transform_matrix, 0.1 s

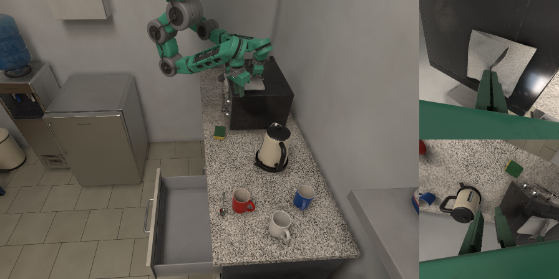R 243 -356 1294, 17 10 -98, -52 85 0, 24. L 375 -62 1230, 1 45 -89, -4 -89 -45, 2. Base. Camera 29 -1355 1953, 5 73 -69, 100 -6 1
right matrix: -0.834 -0.524 0.171 0.243 -0.514 0.851 0.103 -0.356 -0.199 -0.002 -0.980 1.294; gripper: 0.024
left matrix: 0.999 -0.044 0.011 0.375 -0.044 -0.892 0.449 -0.062 -0.009 -0.449 -0.893 1.230; gripper: 0.002
base: 0.000 0.000 0.000

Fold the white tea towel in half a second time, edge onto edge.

right matrix: -0.834 -0.525 0.170 0.243 -0.514 0.851 0.104 -0.356 -0.200 -0.001 -0.980 1.294
left matrix: 0.999 -0.041 0.017 0.376 -0.044 -0.851 0.524 -0.091 -0.007 -0.524 -0.851 1.213; gripper: 0.000
